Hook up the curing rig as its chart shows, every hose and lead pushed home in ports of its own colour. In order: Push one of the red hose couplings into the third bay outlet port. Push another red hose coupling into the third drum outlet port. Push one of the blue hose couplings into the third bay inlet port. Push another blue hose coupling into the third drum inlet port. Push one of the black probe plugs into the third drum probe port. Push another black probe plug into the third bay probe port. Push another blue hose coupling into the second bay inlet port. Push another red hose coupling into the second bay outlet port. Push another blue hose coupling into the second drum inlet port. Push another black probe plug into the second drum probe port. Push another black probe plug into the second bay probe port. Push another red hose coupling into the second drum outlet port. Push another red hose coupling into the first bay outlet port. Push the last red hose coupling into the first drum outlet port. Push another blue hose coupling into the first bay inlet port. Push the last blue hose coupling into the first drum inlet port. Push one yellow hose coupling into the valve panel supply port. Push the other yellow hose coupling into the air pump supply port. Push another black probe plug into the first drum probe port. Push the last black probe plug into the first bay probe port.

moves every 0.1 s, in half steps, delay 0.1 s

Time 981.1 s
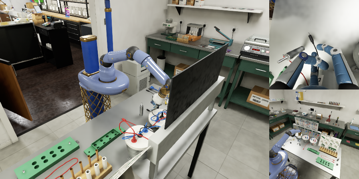C531 R531683496467591526572542445026t500528602i515508647m485509647e497589528

R476536515
R489526506
R500518500
R502514499
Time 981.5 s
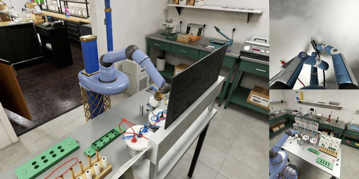C531 R526691499466591526572542445026t500528602i515508647m485509647e497588527

Ri500501500
Ri501504501m500503501
Ri502506501m499506502
Ri502509502m499508503
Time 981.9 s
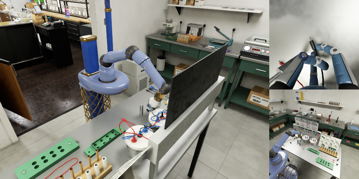C531 R527692499467591526572542445024t500528602i514506646m486506646e497589527

Ri490500500m510500500
Ri484493491m516494491
Ri486493492m514494492
Ri491495493m509495493
